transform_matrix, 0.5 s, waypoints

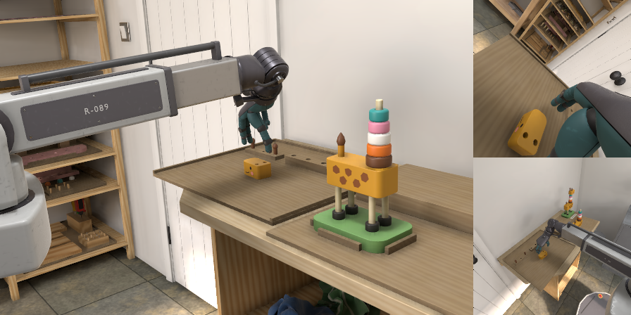R 670 202 96, 17 0 -99, -7 100 -1, 91, tips 15 -6 122, 24 100 120, 6 101 123, -9 31 78, -18 33 70. Base. Camera 102 -1016 447, 37 89 -27, 91 -40 -6
matrix: -0.983 -0.074 0.169 0.670 -0.075 0.997 0.003 0.202 -0.169 -0.009 -0.986 0.096; gripper: 0.091; thumb: 0.015 -0.006 0.122; index: 0.024 0.100 0.120; middle: 0.006 0.101 0.123; ring: -0.009 0.031 0.078; little: -0.018 0.033 0.070
base: 0.000 0.000 0.000

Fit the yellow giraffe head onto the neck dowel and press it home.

matrix: -0.974 -0.147 0.173 0.669 -0.145 0.989 0.024 0.219 -0.174 -0.001 -0.985 0.082; thumb: 0.015 -0.005 0.122; ring: -0.009 0.031 0.077; little: -0.018 0.033 0.071
